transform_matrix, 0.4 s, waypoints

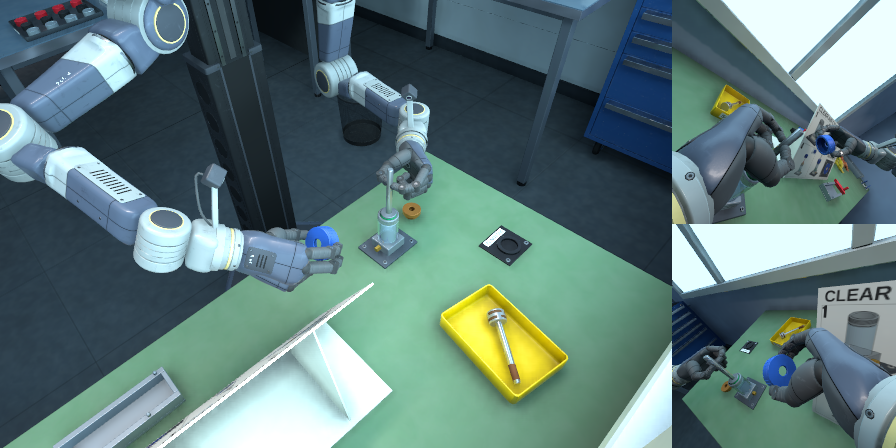R 505 -217 200, -15 80 -58, 98 18 0, 46, tips 14 15 124, 24 76 125, 7 77 125, -10 43 56, -22 42 51. L 473 -29 171, 3 -100 -5, -100 -3 -8, 0, tips 18 -35 106, 19 -55 108, 6 -45 63, -10 -43 56, -22 -42 50. Base. Camera 901 -481 751, -54 41 -73, 66 75 -7
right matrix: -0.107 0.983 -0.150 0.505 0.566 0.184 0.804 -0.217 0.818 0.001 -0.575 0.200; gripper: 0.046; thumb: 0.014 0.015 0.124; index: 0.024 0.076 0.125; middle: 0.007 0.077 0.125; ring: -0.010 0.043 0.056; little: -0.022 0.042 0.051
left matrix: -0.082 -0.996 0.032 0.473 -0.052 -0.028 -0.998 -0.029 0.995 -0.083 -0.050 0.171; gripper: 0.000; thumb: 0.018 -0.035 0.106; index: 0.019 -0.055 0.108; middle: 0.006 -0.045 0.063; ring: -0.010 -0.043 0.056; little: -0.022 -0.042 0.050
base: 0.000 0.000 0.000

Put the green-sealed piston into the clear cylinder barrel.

right matrix: -0.107 0.983 -0.150 0.505 0.565 0.184 0.804 -0.217 0.818 0.001 -0.575 0.200; gripper: 0.031; thumb: 0.017 0.049 0.115; index: 0.021 0.059 0.121; middle: 0.006 0.060 0.120; little: -0.021 0.042 0.051
left matrix: -0.082 -0.996 0.032 0.472 -0.053 -0.027 -0.998 -0.029 0.995 -0.084 -0.051 0.139; thumb: 0.020 -0.050 0.098; index: 0.023 -0.039 0.096; ring: -0.010 -0.044 0.055
